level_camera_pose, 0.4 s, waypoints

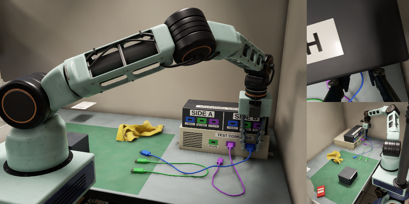R 324 401 889, 5 99 15, 95 0 -30, 32. Base. Camera 1282, 0 27 96, 100 1 0
R581600472505599515595500470032 B500500500

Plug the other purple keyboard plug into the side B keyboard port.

R581598472505599516595500470032
